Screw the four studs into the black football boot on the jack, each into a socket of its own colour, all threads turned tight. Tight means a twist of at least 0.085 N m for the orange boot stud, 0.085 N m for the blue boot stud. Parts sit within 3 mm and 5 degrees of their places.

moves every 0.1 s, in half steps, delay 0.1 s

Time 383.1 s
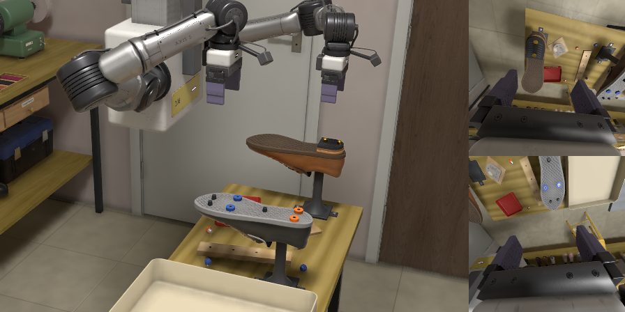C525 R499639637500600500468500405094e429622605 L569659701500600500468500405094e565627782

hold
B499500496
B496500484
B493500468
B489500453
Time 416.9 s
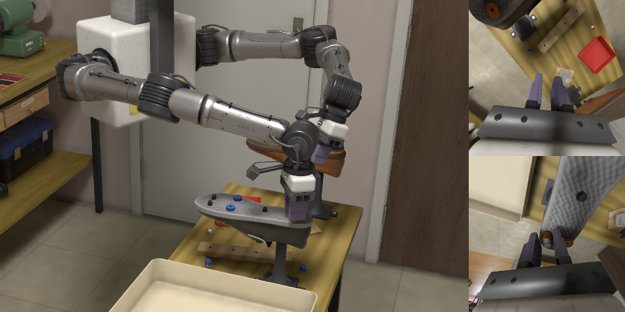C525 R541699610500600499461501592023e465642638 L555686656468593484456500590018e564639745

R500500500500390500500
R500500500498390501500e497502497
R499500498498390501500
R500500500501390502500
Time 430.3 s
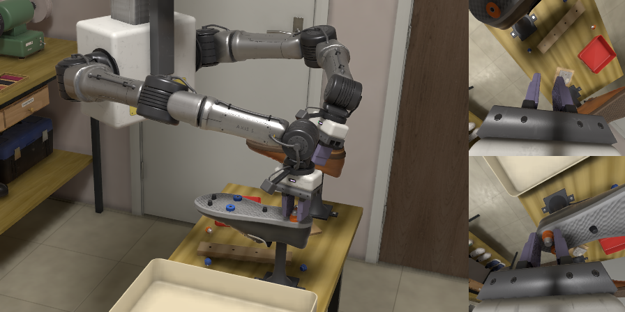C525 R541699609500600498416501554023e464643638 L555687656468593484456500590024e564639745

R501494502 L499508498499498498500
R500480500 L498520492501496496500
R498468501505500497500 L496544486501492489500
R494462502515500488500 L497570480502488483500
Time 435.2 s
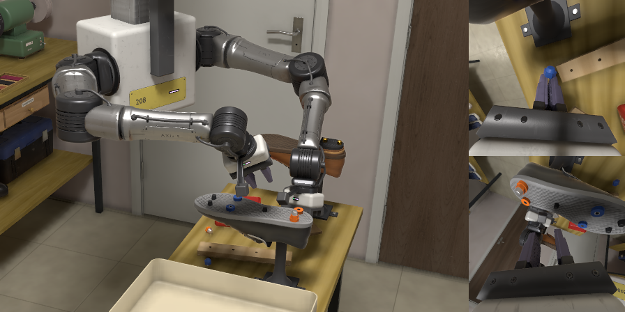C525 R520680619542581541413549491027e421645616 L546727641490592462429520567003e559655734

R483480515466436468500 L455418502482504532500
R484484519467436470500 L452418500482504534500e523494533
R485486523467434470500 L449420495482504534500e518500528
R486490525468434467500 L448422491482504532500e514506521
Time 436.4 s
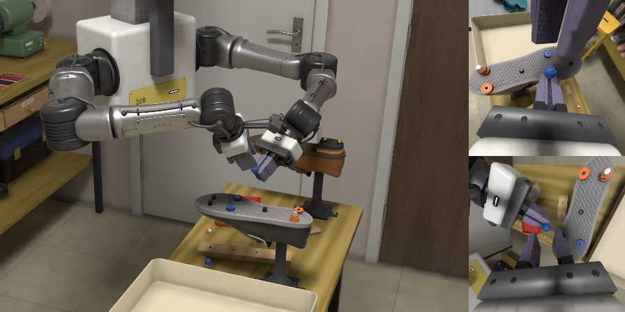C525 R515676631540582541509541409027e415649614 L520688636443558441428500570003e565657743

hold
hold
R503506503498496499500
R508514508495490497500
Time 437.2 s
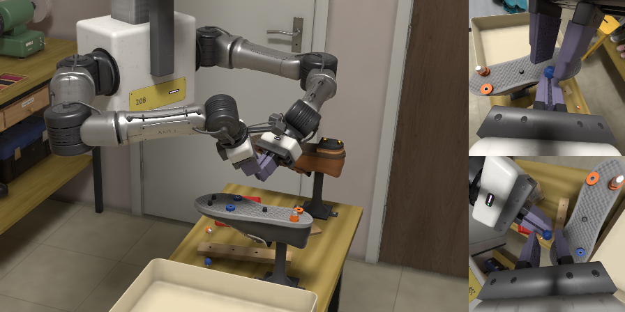C525 R517681634540582541518537409027e417652614 L520688636443558441428500570003e565657743

R506512507
hold
hold
R499500498500500500472
hold
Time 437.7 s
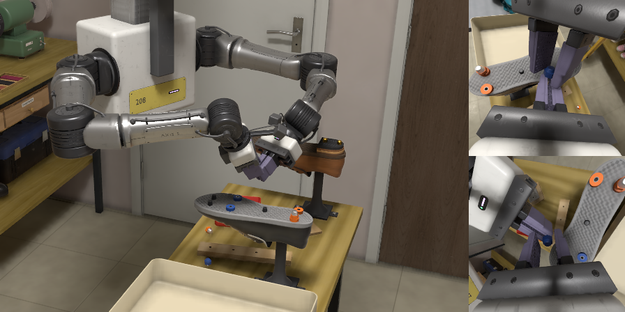C525 R518683635540582541518536409027e418653615 L520688636443558441428500570003e565657743

R500500500
hold
hold
hold
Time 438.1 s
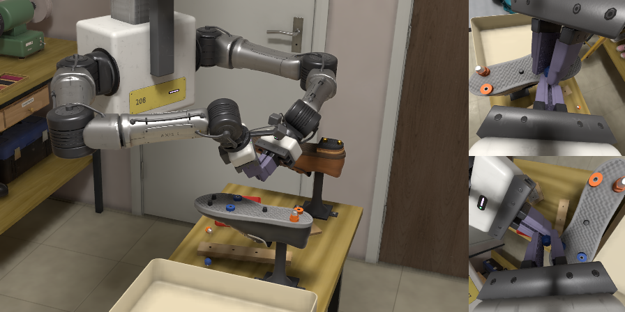C525 R518683635540582541518536409015e418653615 L520688636443558441428500570003e565657743

hold
hold
L500500500500500500515
hold
hold
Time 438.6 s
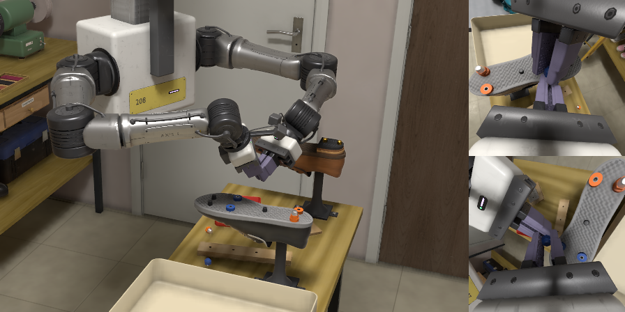C525 R518683635540582541518536409015e418653615 L520688636443558441428500570003e565657743

hold
hold
hold
R499498498498496499500 L502502501502500499500
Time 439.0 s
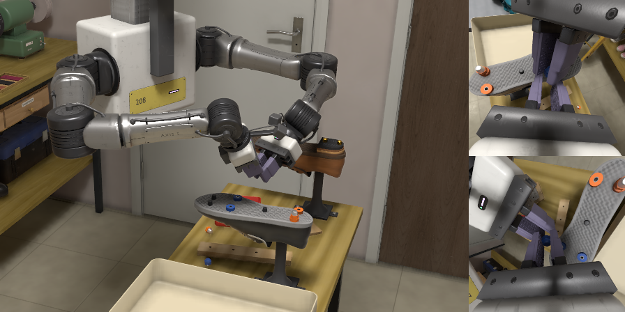C525 R518683635540582541518536409015e418653615 L520688636443558441428500570018e565657743

R497494497491488498500 L503506503505500497500
R492490492482476496500 L506514507510500489500
R488486487472462495500e501476502 L511522510516500483500
R483486482465452493500 L516524514521500480500
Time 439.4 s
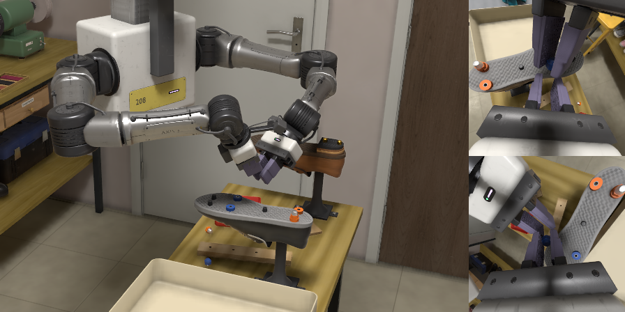C525 R517682634537585538531527409015e419652615 L521690638446564445428500570018e565656743

R479492477464446495500 L520522520523500479500
R477502475466442497500 L523514525523500477500e495456497
R477510475466440499500 L526506526523500477500e492452494
R477516475468440498500 L528498526523500477500e490450494
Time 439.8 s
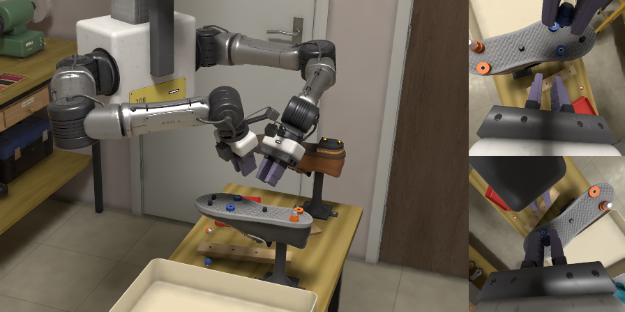C525 R512681628525593526571500430015e419648615 L526694643460582458428500570018e563645741

R480522479469438502500 L526496526523500477500
R481524482472438503500 L523488525523500477500
R483526484474438505500 L523488525523500477500
R486528485475436507500 L523484523523500477500
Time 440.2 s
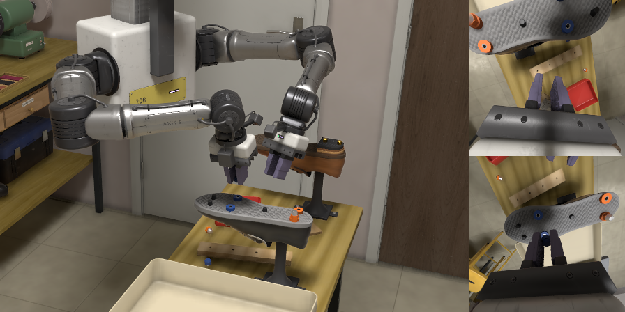C525 R507686623514598515595491471015e420649615 L532692648475593473428501570018e560636740

R488530487477436508500 L520480521523500479500
R489528489482442509500e511496501 L517480518521500480500e475460486
R491524490484450510500 L515484517520500482500
R494516493488462508500 L509486512515500486500
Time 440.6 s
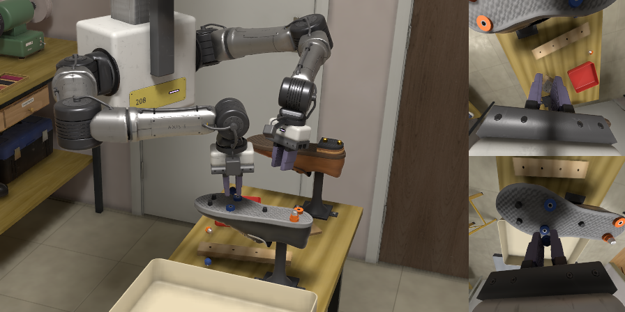C525 R505692621502600503599497515015e422649616 L536688653489599489428500570018e556628737

R497510497493476504500 L508490508508500492500
R498506501497486503500 L503496505505500495500
R500504500
hold
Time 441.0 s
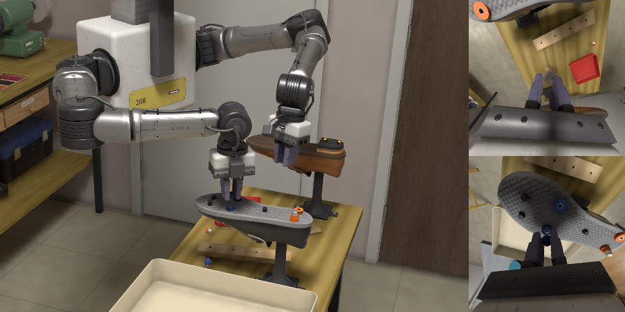C525 R504694621500600500596500528015e423649616 L537687654494600493428500570018e554626736

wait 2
R500502500
R500506500
R500510500
R499510498
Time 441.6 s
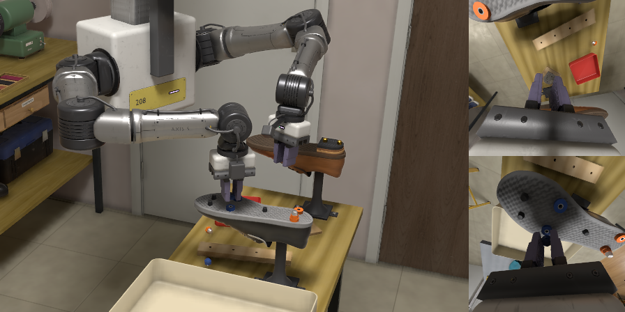C525 R504695620500600500596500527015e423650616 L537687654494600493428500570018e554626736

R499510498
R500510500
R500510500
R501510502
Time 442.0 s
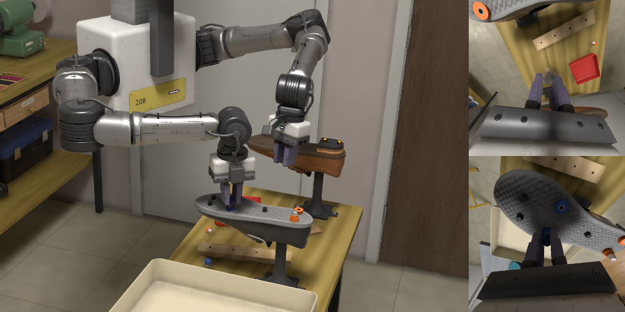C525 R504697620500600500596500527015e423651616 L537687654494600493428500570018e554626736

R501510502
R501510502
R501510502
R501512502
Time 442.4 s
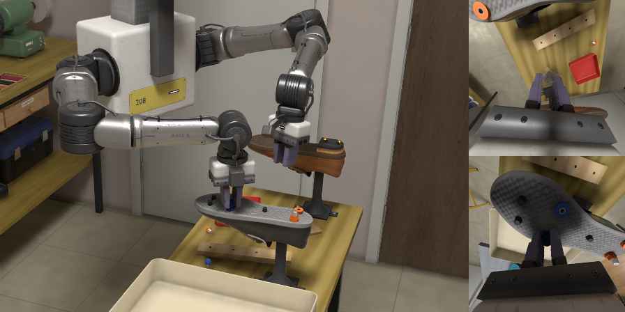C525 R504699620500600500596500527015e423652616 L537687654494600493428500570018e554626736

R501514502
R501500502
hold
hold
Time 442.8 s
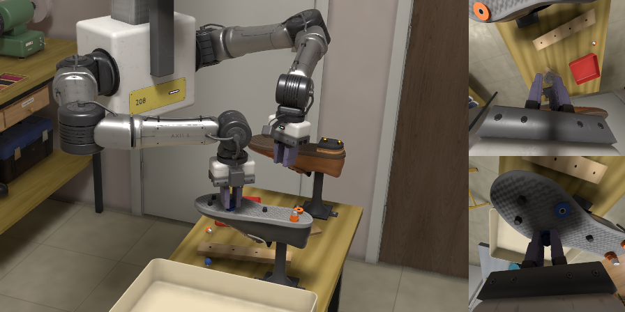C525 R504699620500600500596500527015e423652616 L537687654494600493428500570018e554627736

hold
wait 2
R501500502500546500500
R501500502500592500500
R501500502500610500500e500498500
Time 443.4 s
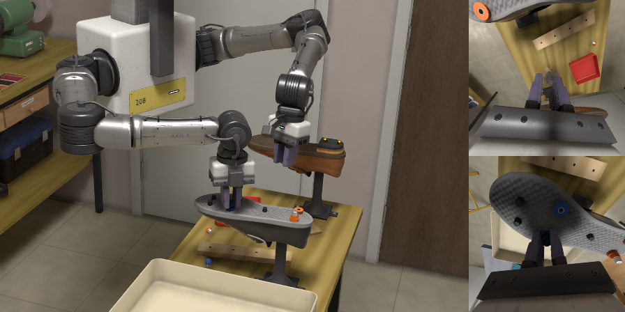C525 R504699620500600500600500505015e423652616 L537687654494600493428500570018e554626736

R501500502500612500500
R501500502500612500500e498492501
R501500502500612500500
R501500502500610500500
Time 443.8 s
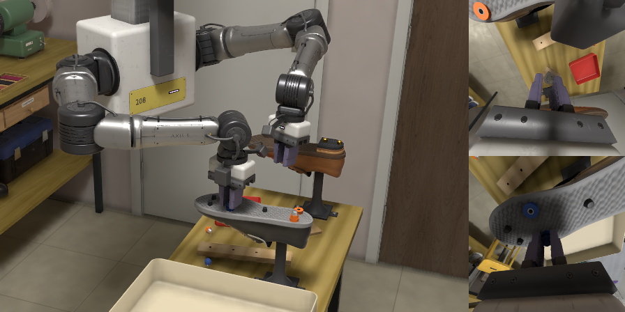C525 R504699620500600500570500429014e423651616 L537687654494600493428500570018e554627736

R501500502500610500500
R501500502500612500500e500496500
R501500502502610499500
R501500502502610499500
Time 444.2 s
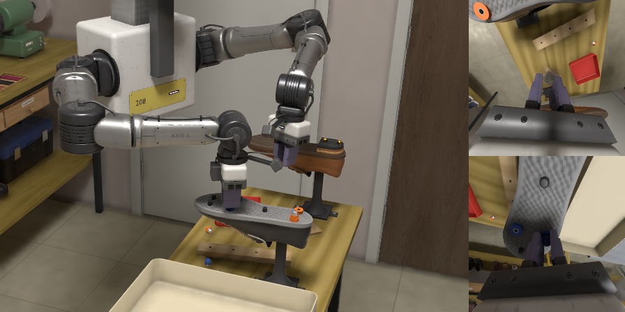C525 R505699620500600499505499400014e423651616 L537687654494600493428500570018e554626736

R499500502500610500500e498492501
R499500504500610500500
R501500504500612500500
R501500504500612500500
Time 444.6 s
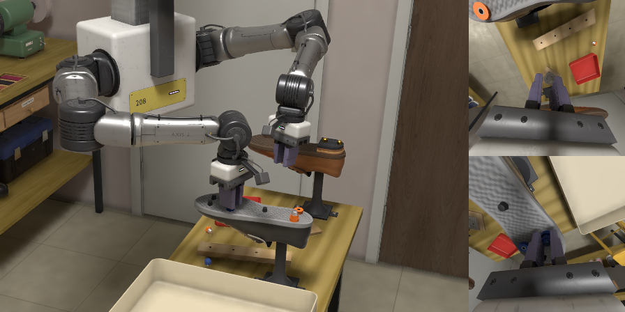C525 R504699620500600500423499437014e423650616 L537687654494600493428500570018e554627736

R501500504500610500500e498492501
R499500504500610500500
R499500504500610500500
R501500504500612500500
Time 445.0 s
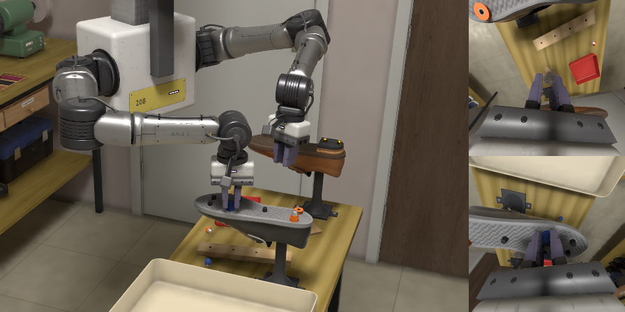C525 R504699620500600500401500515014e423650616 L537687654494600493428500570018e554627736

R501500504500610500500e498492501
R501500504500604500500
R501500504500592500510
R501500504500558500509
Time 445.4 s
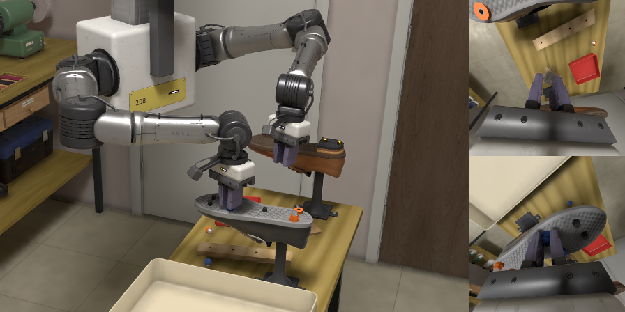C525 R504699620499600500435500576014e423649616 L537687654494600493428500570018e554626736

hold
hold
hold
hold
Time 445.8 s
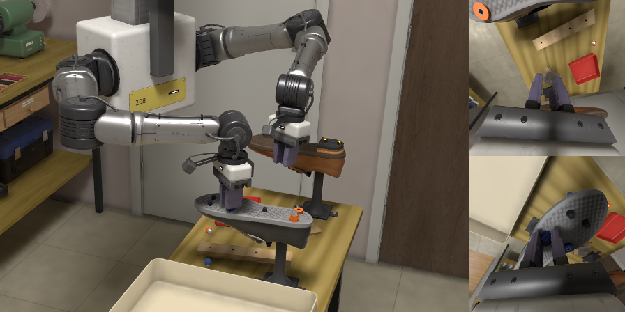C525 R505699621499600500456500590023e423649616 L537687654494600493428500570018e554626736

R499500498500492500500
R499500498500454500500
R499500498500412500500e496502499
R498500501502394499500
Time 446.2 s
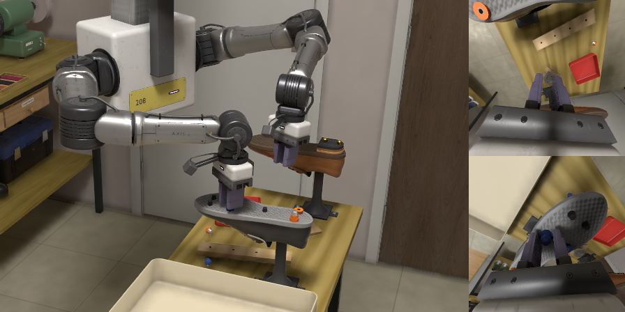C525 R505699621499600500436500577023e423649616 L537687654494600493428500570018e554626736

R500500500500390500500e500498500
R500502500500388500500
R500500500500388500500
R500500500500390500500
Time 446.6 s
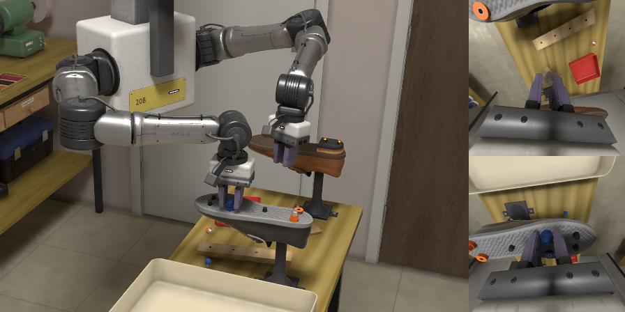C525 R504699621500600500400500505023e423650616 L537687654494600493428500570018e554626736

R500500500500390500500e500500500
R500502500500390500500
R500500500500388500500
R500500500500390500500e500500500
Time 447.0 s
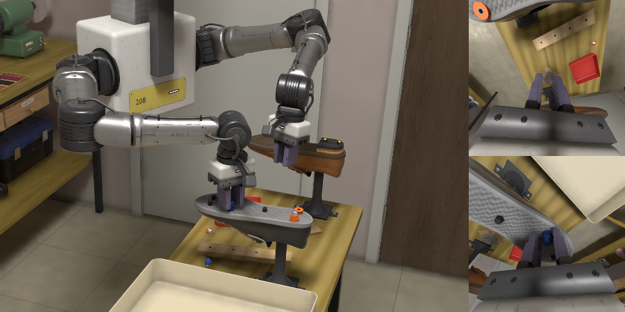C525 R504699621500600500429500429023e423651616 L537687654494600493428500570018e554626736

R499500498500390500500
R499500498500390500500
R500502500500390500500
R500500500500388500500e500500500
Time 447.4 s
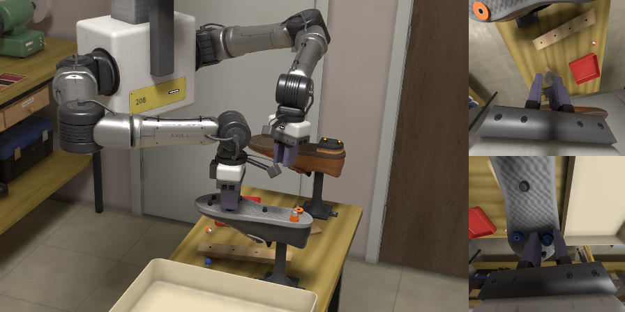C525 R504699621500600500505500400023e423652616 L537687654494600493428500570018e554626736

R500500500500388500500
R502500499500390500500
R500502500500390500500e500502500
R500502500500390500500
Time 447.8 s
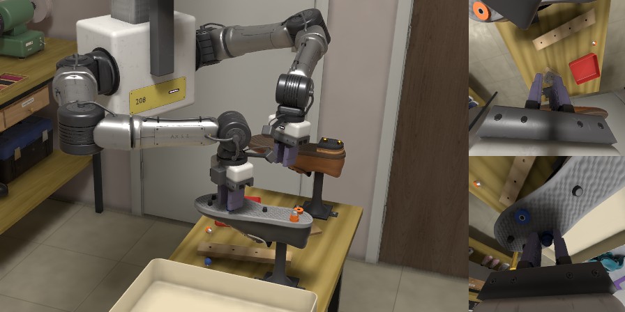C525 R505699620500600500577500436023e423652616 L537687654494600493428500570018e554626736

R500500500500390500500
R500500500500388500500e500498500 Le498500501
R500500500500388500500
R500500500500390500500
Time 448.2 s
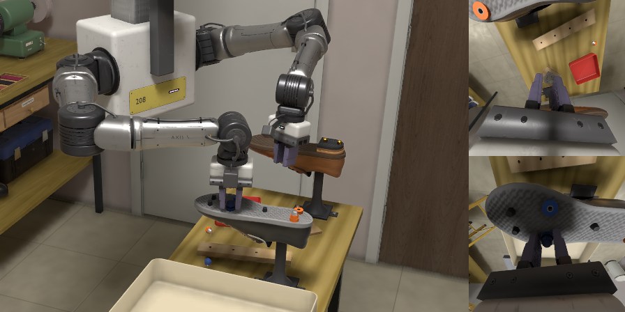C525 R504699620500600500599500515023e423652616 L537687654494600493428500570018e554626736

R500500500500394500500e500502500
R500500500500412500500
R500500500500436500476
R500502500500464500500
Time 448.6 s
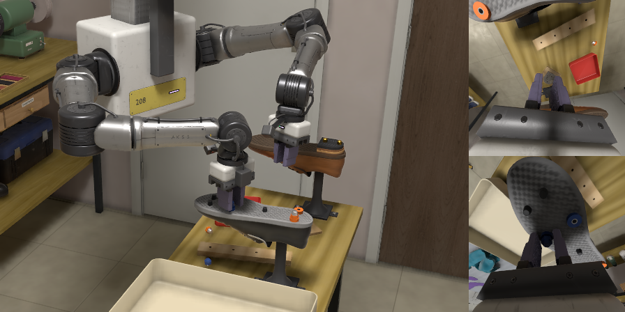C525 R504699620499600500565500576023e423653616 L537687654494600493428500570018e554626736

R500500500500486500500
R500500500500496500500
hold
hold
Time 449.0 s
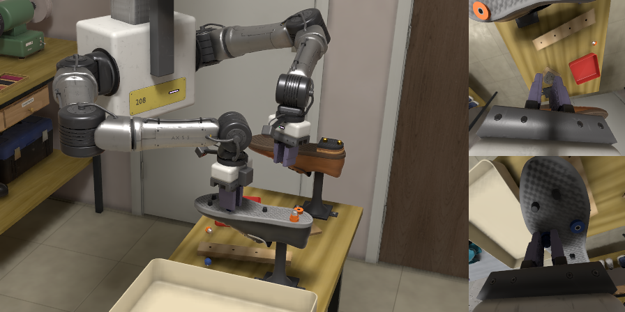C525 R504700620499600500556500583015e423653616 L537687654494600493428500570018e554626736

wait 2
R500500500499546498500e500492500
R500500500499592498500
R500500500500610500500
R500498500500610500500
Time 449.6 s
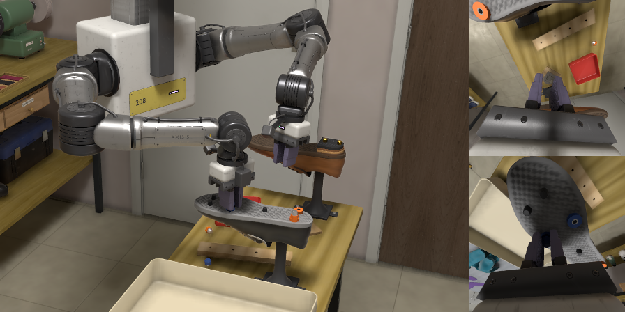C525 R504700620500600500586500551014e423652616 L537687654494600493428500570018e554626736

R500498500500610500500e500496500
R500498500500612500500
R500498500500612500500
R500498500500610500500e500496500
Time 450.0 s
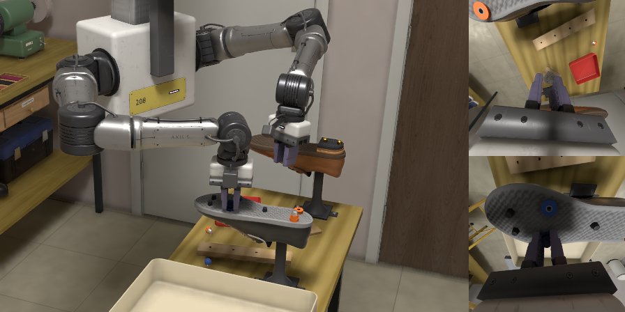C525 R504700620500600500596500470014e423653616 L537687654494600493428500570018e554626736

R500498500500610500500
R500498500500610500500e498490501
R498498501500612500500
R498498501500612500500
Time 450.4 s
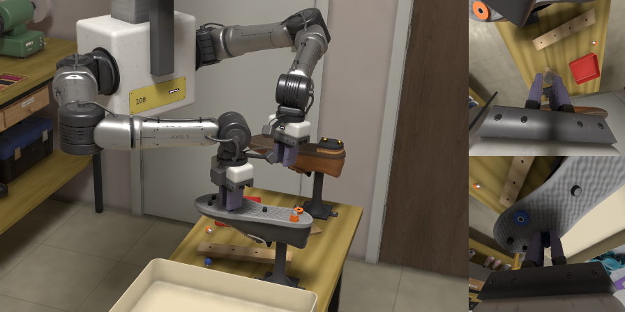C525 R505700620500600500543500410014e423651616 L537687654494600493428500570018e554626736

R498498501500610500500
R498498501500610500500e500494500
R498498501500612500500
R498498501500612500500
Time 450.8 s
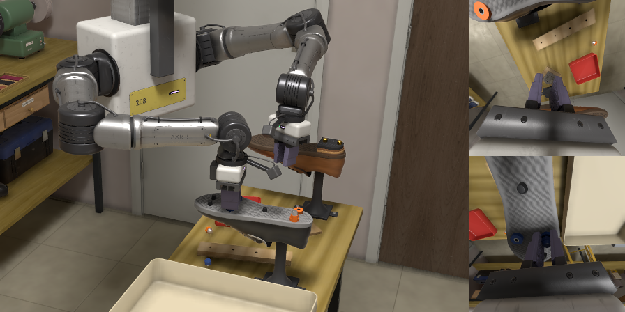C525 R505700620500600500461500408014e423651616 L537687654494600493428500570018e554626736

R498498501500610500500e500498500
R498498501500610500500
R498498501500610500500e498490501
R498498501500612500500
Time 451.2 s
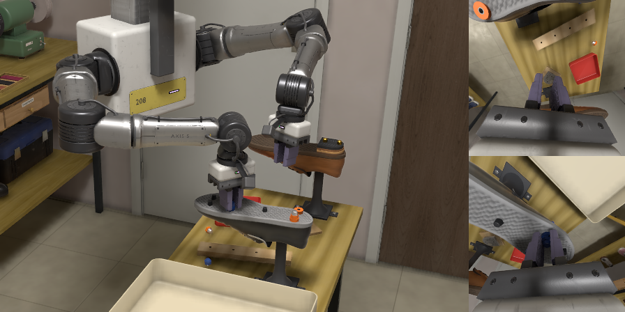C525 R504700620500600499406500466014e423650616 L537687654494600493428500570018e554626736

R498498501500612500500
R500498500500610500500
R500498500500610500500e498492501
R500498500500608500500
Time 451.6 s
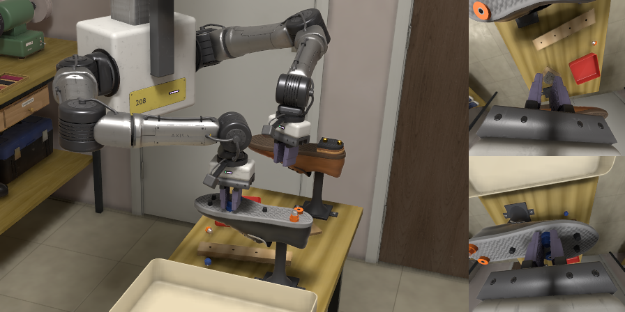C525 R504700620500600500412500547014e423650616 L537687654494600493428500570018e554626736

R500498500500590500500
R500498500500568500510
R500498500500538500509
hold
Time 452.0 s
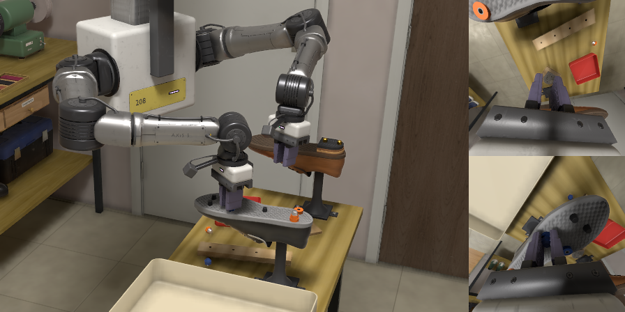C525 R504700620499600500455500589014e423650616 L537687654494600493428500570018e554626736

hold
R500498500500500500500
hold
R498500501500492500500
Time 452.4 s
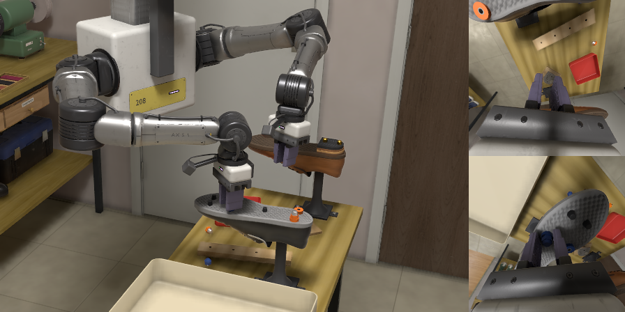C525 R504699620500600500457500590023e423649616 L537687654494600493428500570018e554626736

R498502501500454500500
R500502500500412500500e500500500
R500500500500392500500
R502500499500390500500
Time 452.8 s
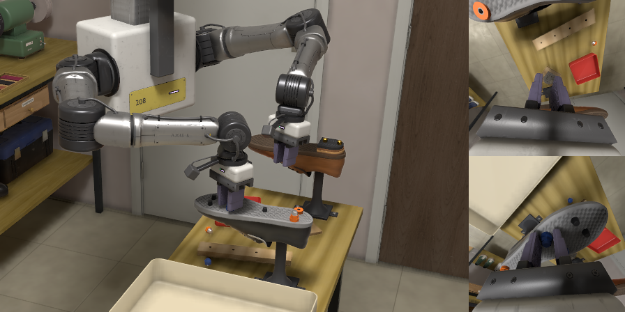C525 R504700620500600500429500570023e423650616 L537687654494600493428500570018e554626736

R500502500500390500500e500502500
R500500500500390500500
R500498500500390500500
R500500500500390500500e500498500
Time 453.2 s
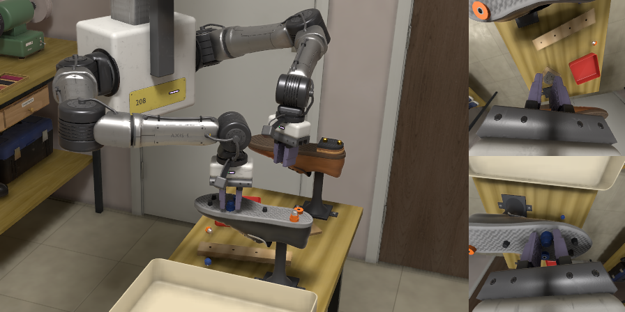C525 R504699620500600500401500485023e423651616 L537687654494600493428500570018e554626736

R500500500500388500500
R500500500500388500500
R500500500500390500500
R500500500500390500500e500502500
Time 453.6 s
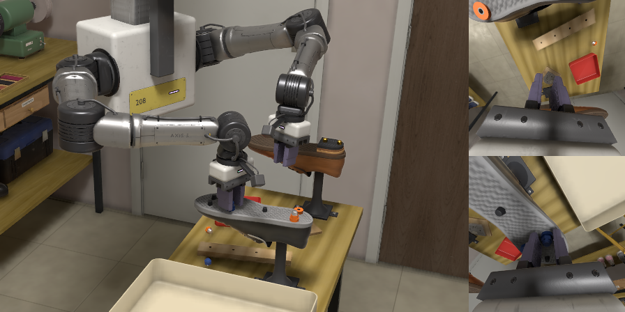C525 R504699620500600500445500416023e423651616 L537687654494600493428500570018e554626736

R500500500500388500500
R500500500500390500500
R500500500500390500500e500500500
R500500500500390500500
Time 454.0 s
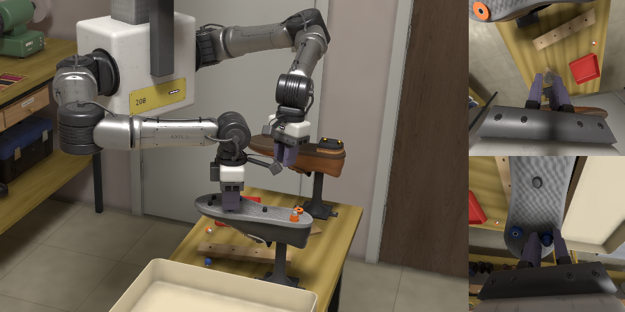C525 R504700620500600500525500403023e423652616 L537687654494600493428500570018e554626736

R500500500498390501500
R500500500500388500500e500500500
R501500502500388500500
R500500500500390500500
